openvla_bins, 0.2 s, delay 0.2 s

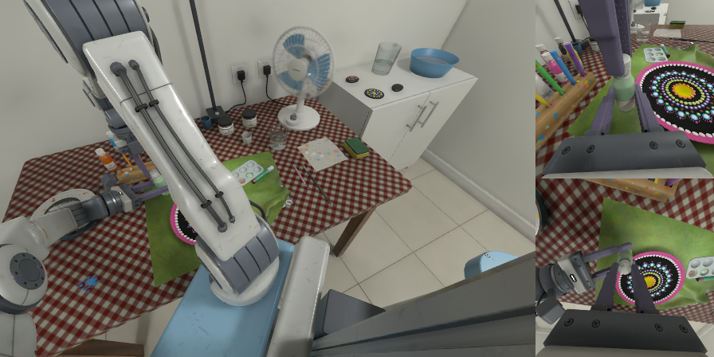R -346 -22 648, 3 68 73, 85 -41 34, 24. L -341 19 707, 60 -31 74, 77 48 -42, 32. Camera 631, 0 -64 -76

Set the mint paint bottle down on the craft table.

128 128 128 128 128 128 50 128 128 128 128 128 128 77
